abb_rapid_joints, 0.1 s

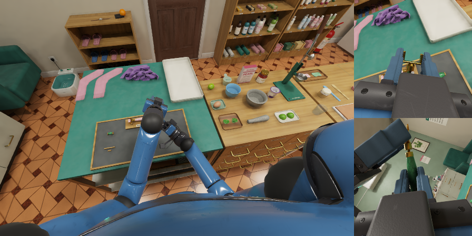R joints -17 -7 93 141 -39 -71, 519 11 257, 66 62 43, 57 -4 -82, 18. L joints -35 8 122 -23 -73 -5, 566 -16 304, 86 -13 -49, -34 -87 -37, 35. Torso joints 726. Base. Camera 100 -15 839, 54 -12 -83, -21 -98 0
T_ROB_R: MoveAbsJ [-17.1,-7.3,92.7,141.3,-39.0,-70.9], vmax, fine, tool0;
T_ROB_R: g_MoveTo 17.5;
T_ROB_L: MoveAbsJ [-34.6,8.4,121.8,-23.4,-73.5,-4.5], vmax, fine, tool0;
T_ROB_L: g_MoveTo 35.3;
Set_torso [725.9];
Set_base [0.0,0.0,0.0];

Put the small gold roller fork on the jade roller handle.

T_ROB_R: MoveAbsJ [-17.2,-7.4,92.8,141.3,-38.8,-70.8], vmax, fine, tool0;
T_ROB_R: g_MoveTo 0.0;
T_ROB_L: MoveAbsJ [-34.6,8.0,122.1,-23.5,-73.4,-4.5], vmax, fine, tool0;
T_ROB_L: g_MoveTo 23.6;
Set_base [0.1,-0.1,0.0];
